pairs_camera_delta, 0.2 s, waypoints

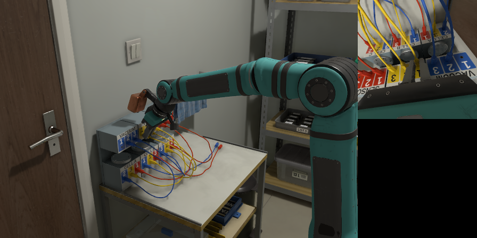R -118 58 1364, -42 68 60, -55 34 -76, 12. Base. Camera 769, -2 -92 -39

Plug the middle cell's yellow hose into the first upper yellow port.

position x=-11 y=-3 z=+8 rotation rx=+1.0 ry=-0.5 rz=+1.3 grip=-12 | base forward=+0 left=+0 turn_left=+0.0
